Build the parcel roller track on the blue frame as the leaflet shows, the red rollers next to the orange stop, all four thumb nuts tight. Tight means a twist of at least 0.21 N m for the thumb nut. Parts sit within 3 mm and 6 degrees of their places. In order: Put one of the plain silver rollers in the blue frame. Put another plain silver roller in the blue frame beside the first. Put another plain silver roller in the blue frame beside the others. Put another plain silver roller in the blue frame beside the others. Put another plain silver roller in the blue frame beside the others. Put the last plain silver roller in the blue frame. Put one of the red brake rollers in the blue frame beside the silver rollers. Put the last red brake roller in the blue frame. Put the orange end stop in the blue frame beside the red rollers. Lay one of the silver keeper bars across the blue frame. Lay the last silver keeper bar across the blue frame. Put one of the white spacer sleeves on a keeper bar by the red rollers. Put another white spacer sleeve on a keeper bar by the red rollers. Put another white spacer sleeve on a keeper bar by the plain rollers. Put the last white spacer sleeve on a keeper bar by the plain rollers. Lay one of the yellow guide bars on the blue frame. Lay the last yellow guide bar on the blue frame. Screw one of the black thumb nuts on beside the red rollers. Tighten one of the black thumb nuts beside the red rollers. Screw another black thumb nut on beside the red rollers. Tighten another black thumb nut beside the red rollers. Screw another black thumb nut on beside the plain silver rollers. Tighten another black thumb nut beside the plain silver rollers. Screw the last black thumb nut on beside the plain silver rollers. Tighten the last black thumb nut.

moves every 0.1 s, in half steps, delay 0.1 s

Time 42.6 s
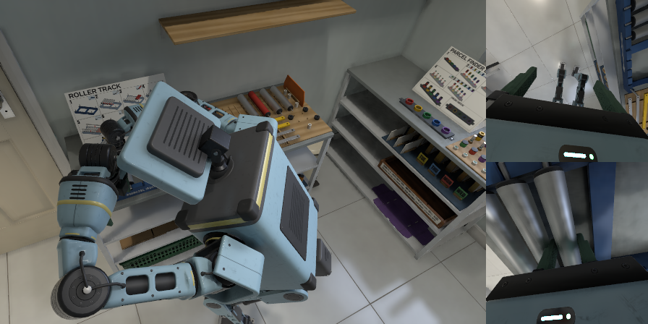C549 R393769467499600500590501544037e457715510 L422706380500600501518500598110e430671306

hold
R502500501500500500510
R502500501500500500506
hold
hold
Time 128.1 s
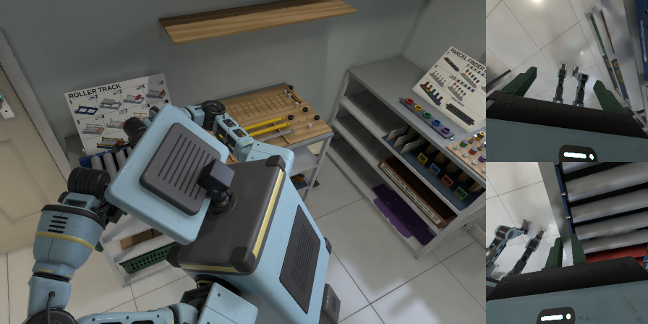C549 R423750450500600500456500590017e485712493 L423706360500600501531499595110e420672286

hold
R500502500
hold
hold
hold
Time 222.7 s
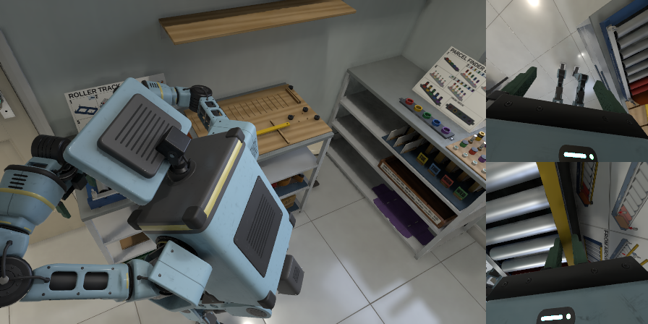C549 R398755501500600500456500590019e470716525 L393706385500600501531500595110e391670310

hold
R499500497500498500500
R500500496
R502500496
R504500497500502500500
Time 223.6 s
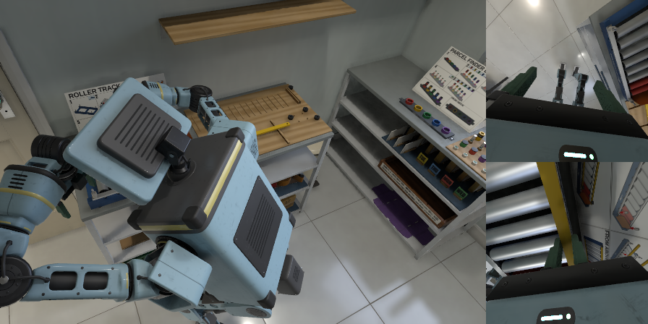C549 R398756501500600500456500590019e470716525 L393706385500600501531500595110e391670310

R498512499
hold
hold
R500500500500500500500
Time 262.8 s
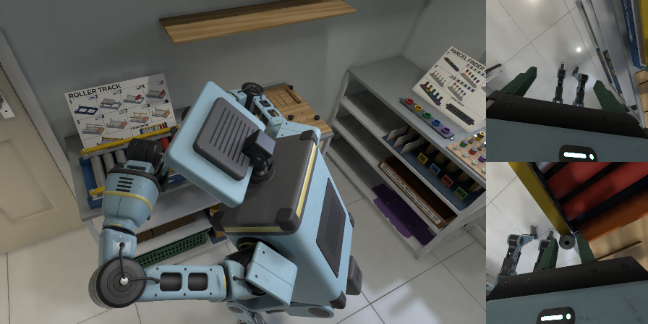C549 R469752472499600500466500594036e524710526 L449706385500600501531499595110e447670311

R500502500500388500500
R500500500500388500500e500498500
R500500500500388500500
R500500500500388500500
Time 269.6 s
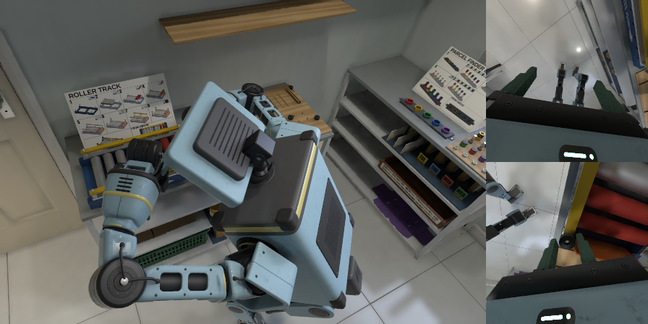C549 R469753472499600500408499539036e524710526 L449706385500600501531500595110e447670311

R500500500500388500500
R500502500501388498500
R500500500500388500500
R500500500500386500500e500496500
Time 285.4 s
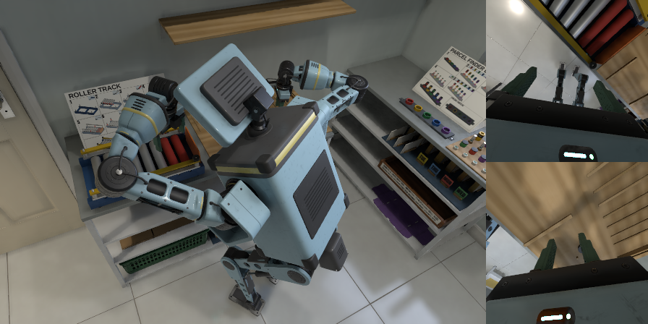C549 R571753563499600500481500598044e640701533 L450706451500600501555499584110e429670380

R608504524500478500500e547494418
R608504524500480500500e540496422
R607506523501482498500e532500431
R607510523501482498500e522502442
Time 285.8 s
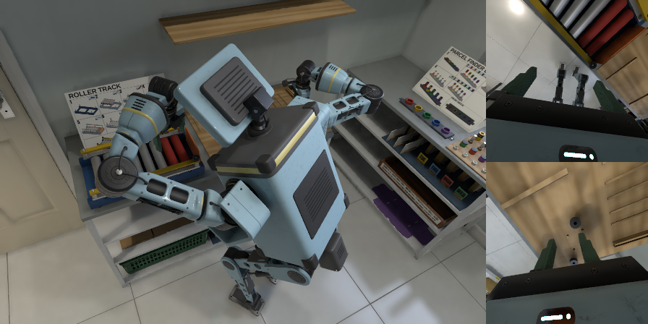C549 R595755569499600500467499594044e650701516 L450706451500600501555499584110e429670380

R602514523501482498500e519504447
R598516523500484500500e515506456
R584518519498488499500
R565520514501492498500
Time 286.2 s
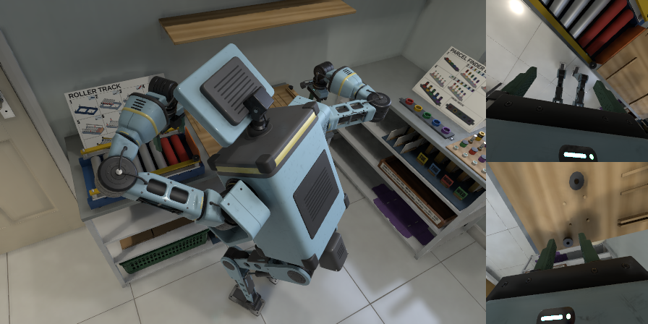C549 R614758573499600500458500591044e653702507 L450706451500600501555499584110e429670380

R542518509501494498500
R526516506
R512510503
R504506502
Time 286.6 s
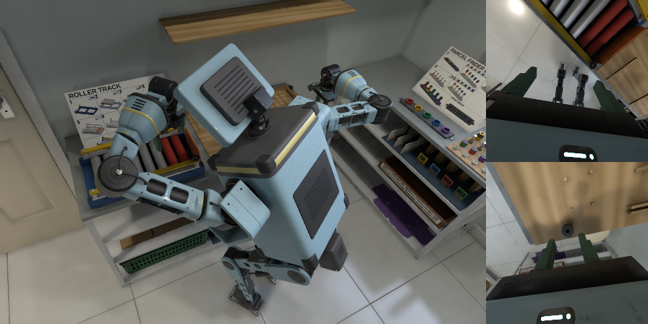C549 R619761575499600500456500590044e653702505 L450706451500600501555499584110e429670380

hold
R500502500
hold
hold
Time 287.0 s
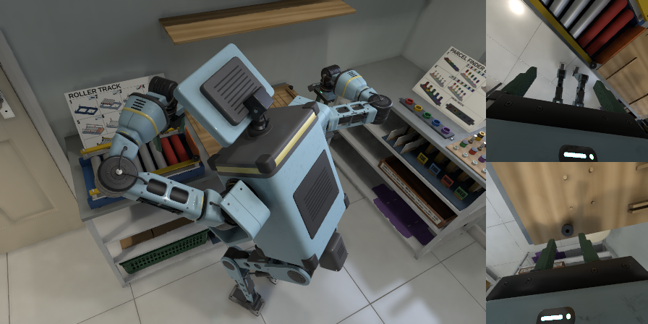C549 R619762575500600500456500590044e653702505 L450706451500600501555500584110e429670380

hold
R502508501500514500500
R501516503500528500500e500506500
R501518503500534500500e500508500
R499514502500536500500e500508504
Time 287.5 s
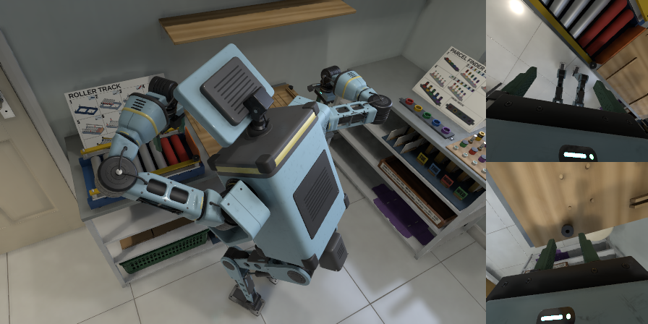C549 R619764575500600500468500595044e653703506 L450706451500600500554500584110e429671380

R500514500500536500500
R500514500500536500500
R500516500500536500500
R499514502500536500500
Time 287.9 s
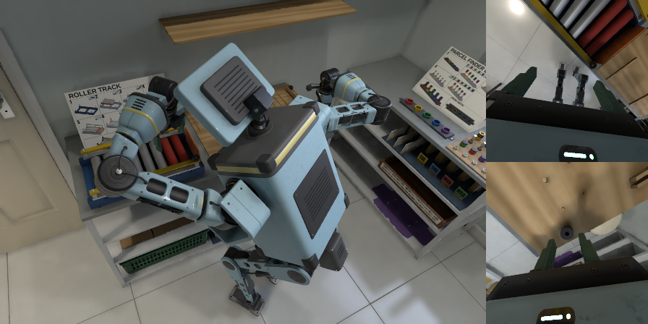C549 R619767575499600500495500600044e653703506 L450706451500600501555500584110e428670380

R500516500500534500500e500508500
R500518500500532500500e500512500
R500524500500524500500
R500528500500514500500
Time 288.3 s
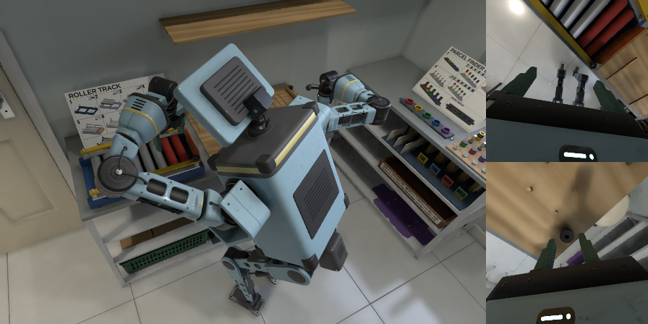C549 R619771575499600500519500598044e653705507 L450706451500600501554500584110e429670380

R500526500
R500516500
hold
R500502500
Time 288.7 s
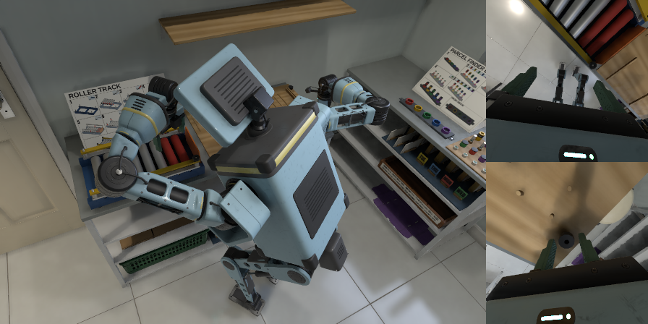C549 R619775575499600500523500597044e653705507 L450706451500600501555500584110e429670380

hold
R500500500
R500500500500500500474
hold
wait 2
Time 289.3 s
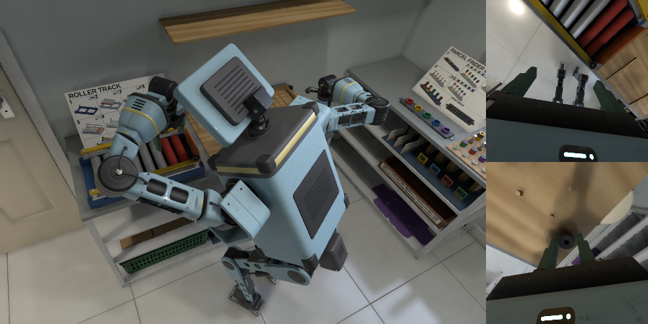C549 R619775575499600500523500597029e653705507 L450706451500600501555500584110e429670380

R500496500
R500480500
R498460499e501494494
R488440497501492498500e501488494
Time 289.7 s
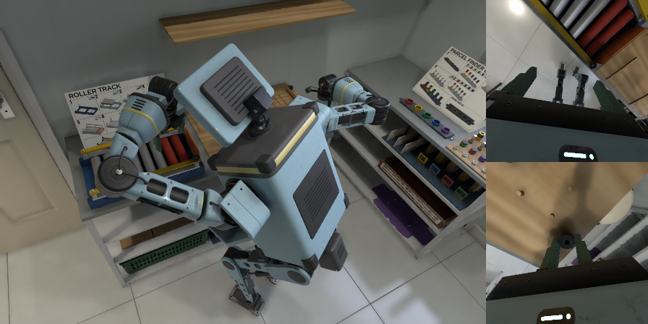C549 R619771575499600500523500597029e653704507 L450706451500600500554500584110e429670380

R471428495500482500500e499484502
R446428492500474500500e495482515
R424436487500468500500e490486529
R410448485500464500500e488494539
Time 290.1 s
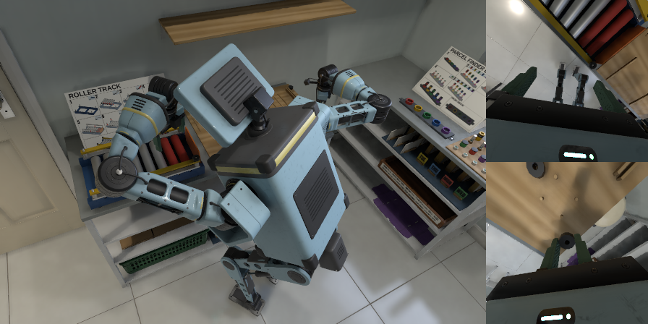C549 R608756573500600501505499600029e652701509 L450706451500600500555500584110e429670380

R403456484499460502500e483496549
R400464482497458501500e477498560
R398470481498458499500e471500568
R397474483500456500500e464504574
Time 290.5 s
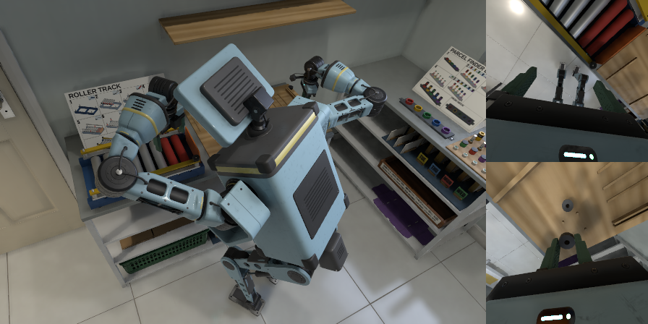C549 R587748569500600500475500597029e647700522 L450706451500600501555500584110e429670380

R397478483500452500500
R396482480499450502500
R392484479499450502500
R395488478500450500500
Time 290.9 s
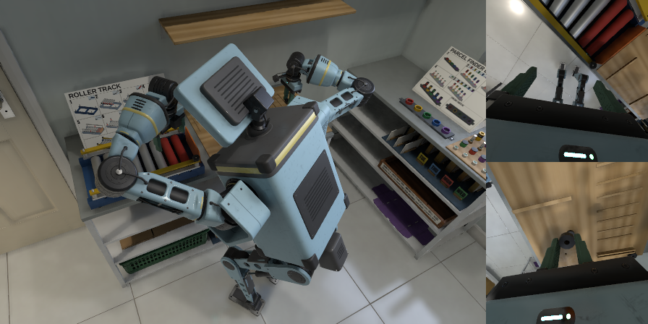C549 R568744565500600500446500584029e636701539 L450706451500600500555500584110e429670380

R394490475500446500500
R395492473499446502500
R396494471499446502500
R397496470500446500500
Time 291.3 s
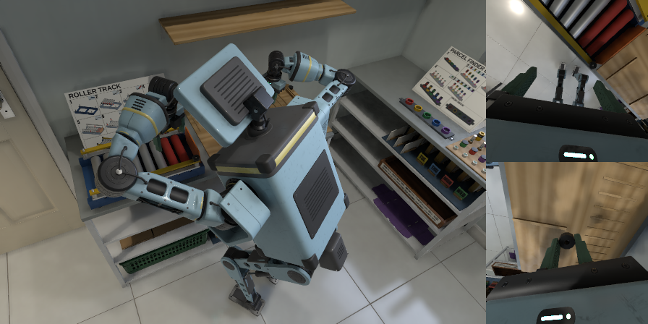C549 R542742559500600500415500552029e617704555 L450706451500600500555500584110e429670380

R398498468500446500500
R397498465500446500500
R398500463500446500500e383510539
R398500463499448502500e387504527
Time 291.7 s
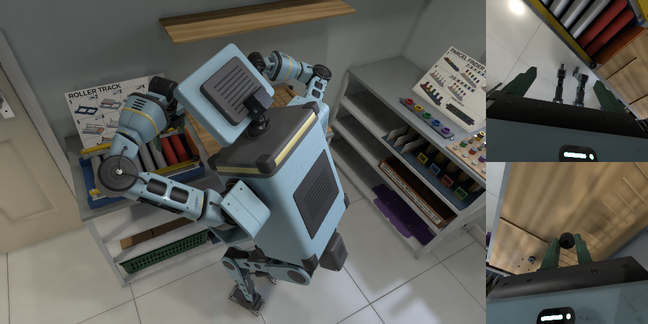C549 R520741551501600500401501514029e592708566 L450706451500600500555500584110e429670380

R398498463499448502500
R400500462500448500500
R400502462502448501500e394488502
R398500463501450503500e396482494
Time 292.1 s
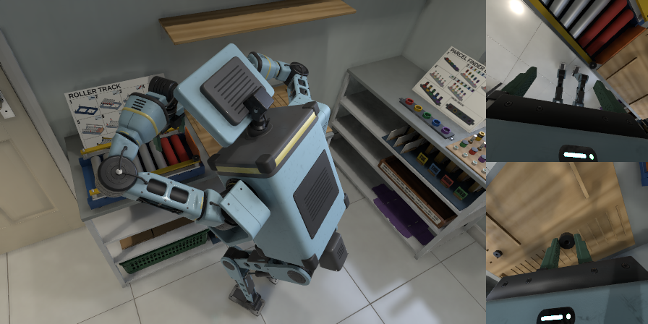C549 R501741544501600500402501480029e568708568 L450706451500600500555500584110e429670380

R398498463499452502500e401474487
R399502462499454502500e399480479
R398498463501456503500e404482473
R400500464499458502500e401492465
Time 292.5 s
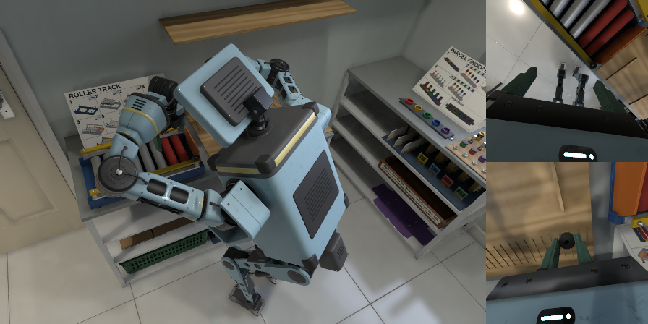C549 R479741536500600500415500447029e546704564 L450706451500600500554500584110e429670380

R398498463499458502500
R400504462502462501500
R406500465502466501500
R420500472501474503500
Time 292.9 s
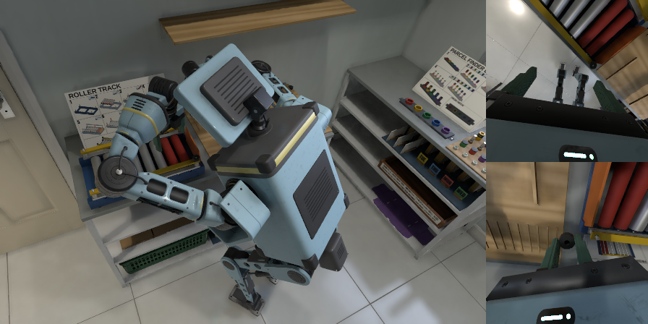C549 R455741526501600500437501422029e525703554 L450706451500600500555500584110e429670380

R437498478499480502500
R458500486499488502500
R471500490499492502500
R484500497
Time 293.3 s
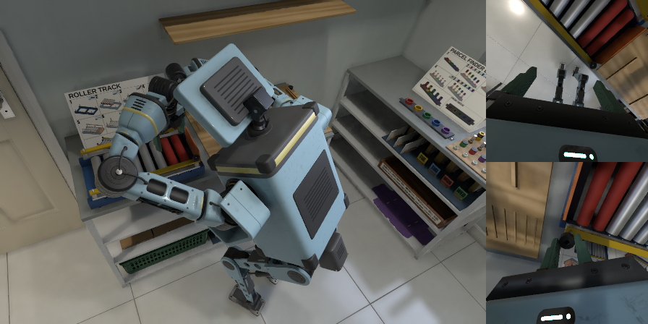C549 R445741523500600500446500416029e517702547 L450706451500600500555500584110e429670380

R492500498500498500500
R496500498
hold
hold
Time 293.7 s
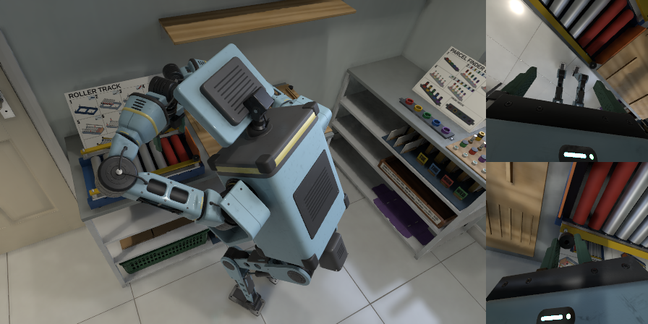C549 R444741522500600500447500415029e516702546 L450706451500600501555500584110e429670380

hold
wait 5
R503518504
R504532506
R502534505
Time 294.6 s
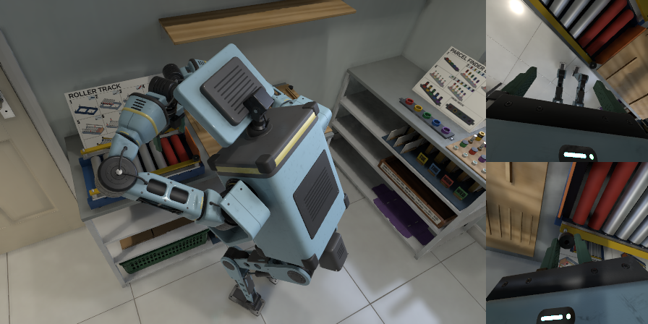C549 R444744523500600500447500415029e517704547 L450706451500600501555499584110e429670380

R499526502
R500522500502500501500
R500516500
R500514500
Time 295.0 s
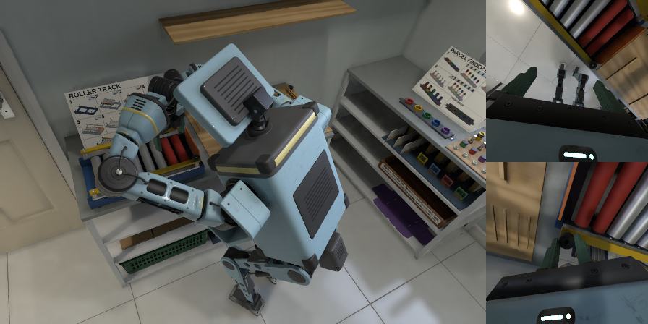C549 R444749523499600500447500415029e517706547 L450706451500600501555499584110e429670380

R501514498
R501510498
R500504500
hold
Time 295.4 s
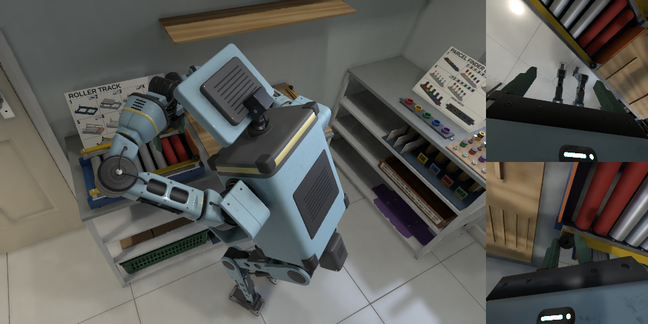C549 R444751523499600501447500415029e517707547 L450706451500600501555500584110e429670380

hold
R501502498
hold
R501502498498506499506
R501502498498544499500
R501502498500584500500
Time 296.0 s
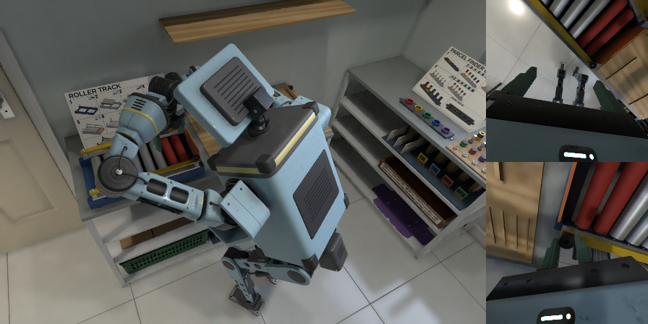C549 R444751523500600500430500429029e517707547 L450706451500600501555500584110e429670380

R501502498500602500500
R501502498500606500500
R501502498500606500500
R501502498499606502500
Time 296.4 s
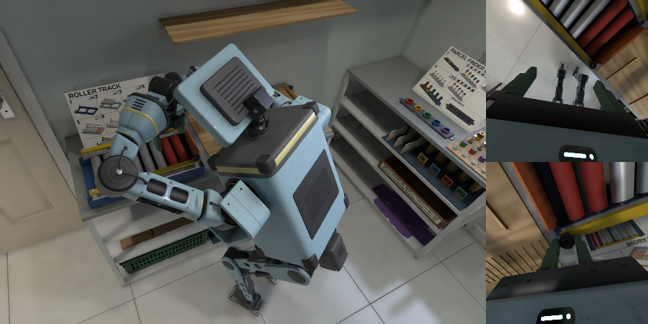C549 R444751523500600501401500488029e517708547 L450706451500600501555500584110e429670380

R501502498499606502500
R501502498500606500500
R501502498500608500500e500496500
R501502498500608500500
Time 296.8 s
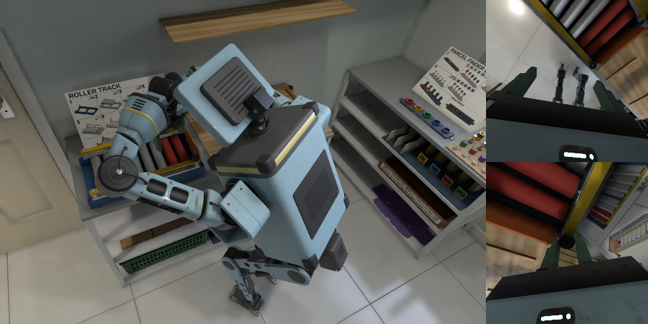C549 R444751523500600501421499561029e517708547 L450706451500600501555500584110e429670380

R500502500500606500500
R500502500500606500500
R500502500500608500500
R500502500500608500500
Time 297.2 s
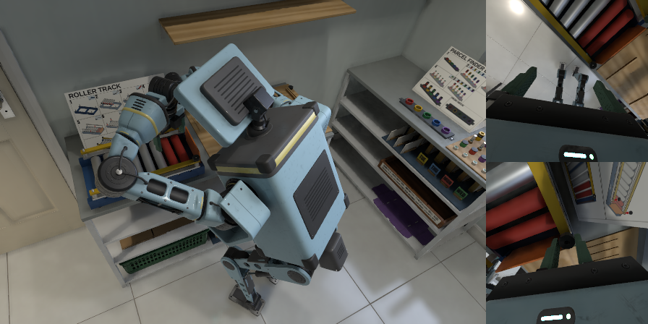C549 R444751523500600500498500600029e517708547 L450706451500600501555500584110e429670380

R500502500500606500500
R500502500500606500500
R500502500500606500500
R500502500502606501500
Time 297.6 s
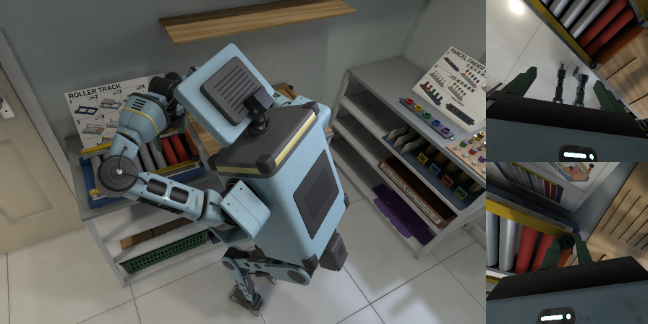C549 R444751523500600500569500572029e517709547 L450706451500600501555500584110e429670380

R500502500502606501500
R500502500500606500500
R500502500500606500500
R500502500500604500500
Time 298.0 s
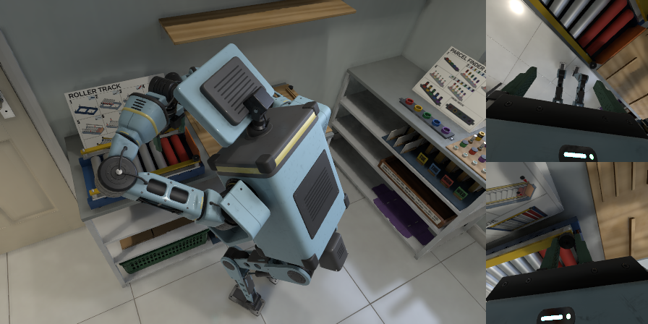C549 R444751523500600500600500503029e517710547 L450706451500600501555500584110e429670380

R500502500500606500500
R500502500500606500500e502500501
R500502500500606500500
R500502500500598500500
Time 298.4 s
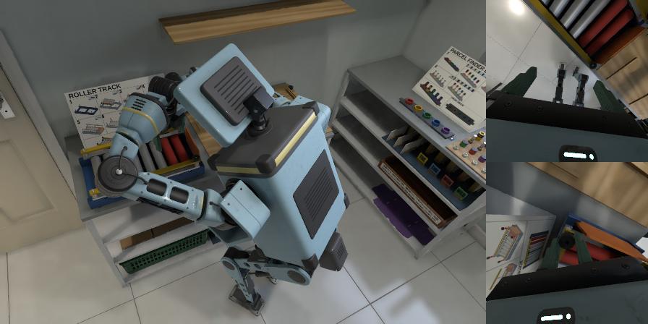C549 R444752523500600500573500432029e517710547 L450706451500600501555500584110e429670380

R500502500500562500500
R500502500500524500500
hold
hold
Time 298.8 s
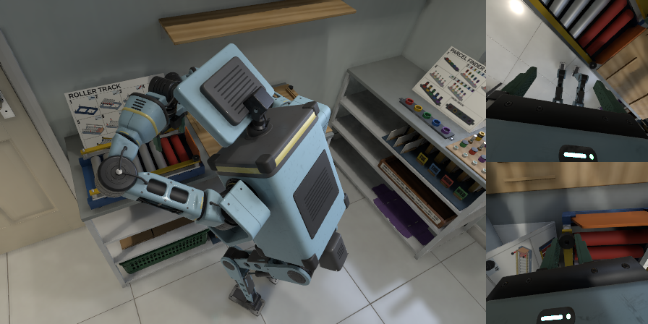C549 R444752523500600500559500419029e516711547 L450706451500600501555500584110e429670380

R500502500500452500510
R500502500500406500507
R500500500500388500500
R500498500500388500500
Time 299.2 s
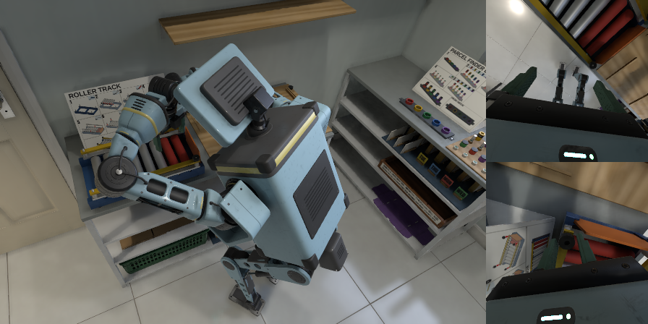C549 R444752523500600500592500461036e517711547 L450706451500600501555500584110e429670380

R500500500500388500500
R500500500500386500500
R500500500500388500500
R500500500500388500500
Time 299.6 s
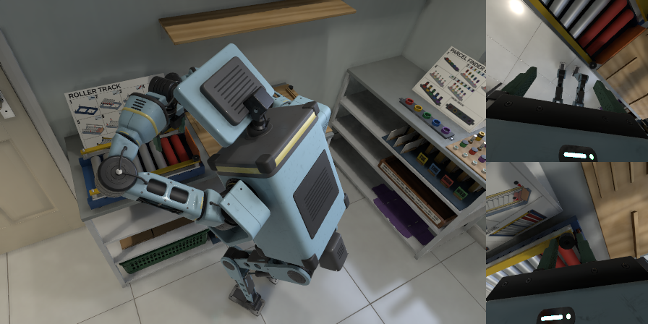C549 R444752523500600500586500551036e517710547 L450706451500600501555500584110e429670380

R500500500500388500500
R500498500500388500500
R500498500500388500500
R500500500500388500500
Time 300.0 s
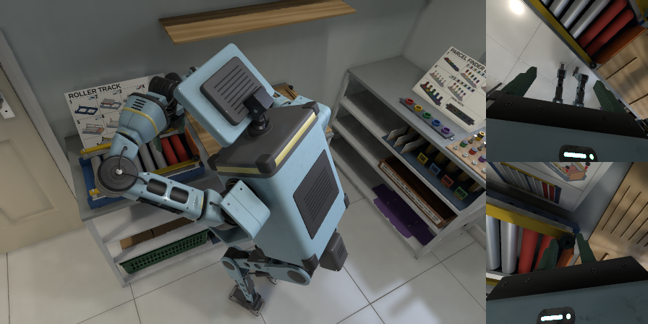C549 R444752523500600501520499598036e517709547 L450706451500600501555500584110e429670380

R500502500500388500500
R500502500500388500500
R500500500498390499500
R500500500498390499500
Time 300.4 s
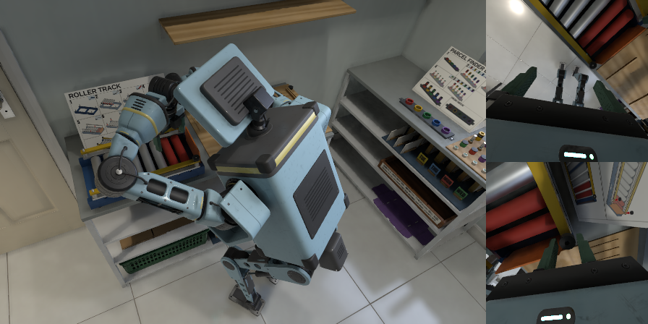C549 R444752523500600500442500581036e517709547 L450706451500600501555500584110e429670380

R500500500500388500500
R500500500500386500500
R500500500500388500500
R500500500500388500500
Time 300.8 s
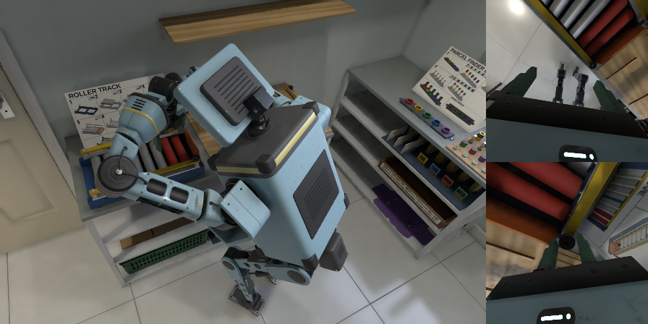C549 R444752523500600500402500521036e517708547 L450706451500600501555500584110e429670380

R500500500500388500500
R500498500500390500500
R500500500500390500500
R500500500500386500500
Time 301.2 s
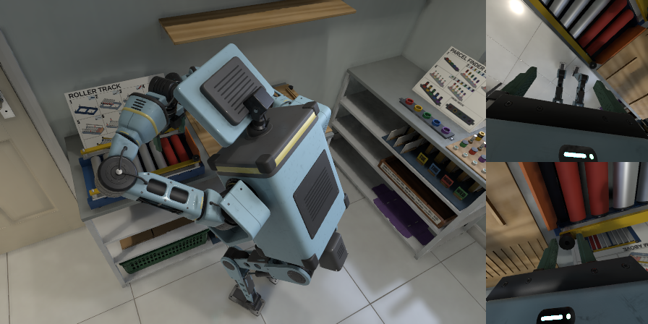C549 R444752523499600500424499435036e517708547 L450706451500600501555500584110e429670380

R500500500500386500500
R500500500500388500500
R500500500500390500500
R499500502500396500500
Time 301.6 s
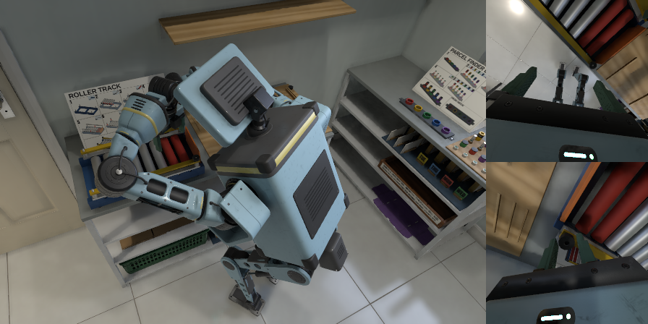C549 R444752523499600500497500400036e517708548 L450706451500600501555500584110e429670380

R499500502500434500500
R500500500
hold
hold
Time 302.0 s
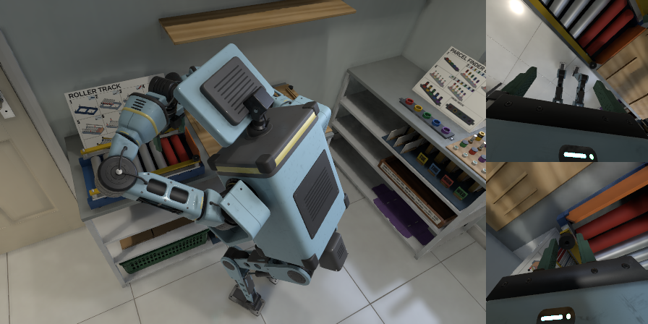C549 R444752523499600500516500401036e517708548 L450706451500600501555500584110e429670380

R500500500500546500489
R500500500500592500500
R500500500500610500500e502496501
R500500500500612500500
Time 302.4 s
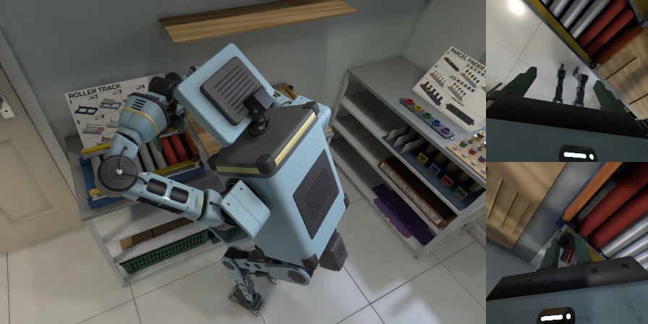C549 R444752523499600500464500407029e517707548 L450706451500600501555500584110e429670380

R500500500500612500500
R500500500500614500500
R500500500500612500500
R500500500500612500500
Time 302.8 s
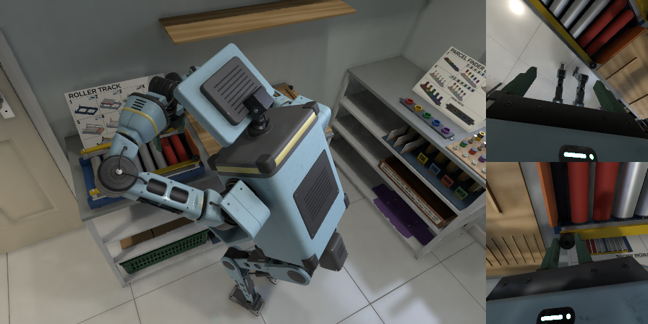C549 R444752523499600500404499473029e517708547 L450706451500600501555500584110e429670380

R500500500500612500500
R500500500500612500500
R500500500500614500500
R500500500500614500500
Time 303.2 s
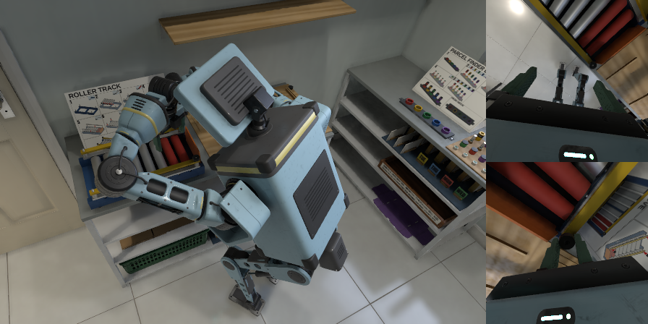C549 R444752523500600500416499554029e517708547 L450706451500600501555500584110e429670380

R500500500500612500500e502498501
R500500500500612500500
R500500500500612500500
R500500500500612500500
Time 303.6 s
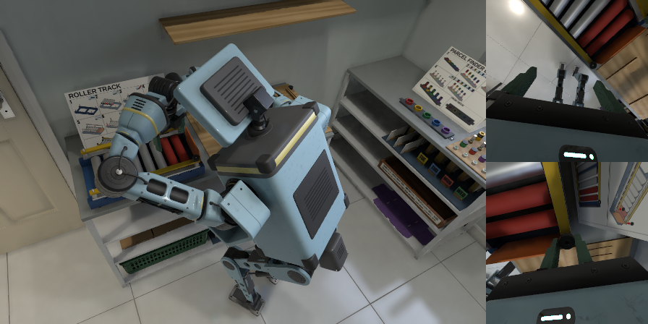C549 R444752523500600500472500596029e517709547 L450706451500600501554500584110e429670380

R500500500500612500500
R500500500500612500500
R500500500500614500500
R500500500500612500500
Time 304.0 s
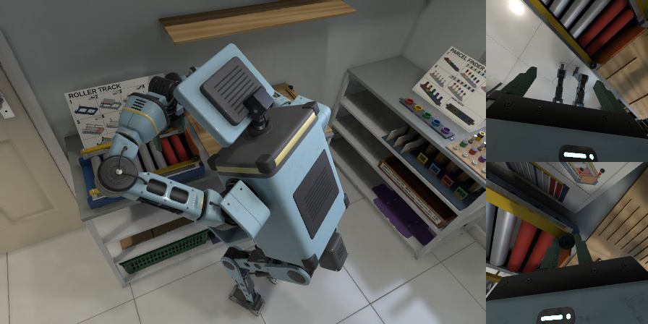C549 R444752523500600500561500579029e517709547 L450706451500600501554500584110e429670380

R500500500500612500500
R500500500500612500500
R500500500500614500500e502500501
R500500500500612500500
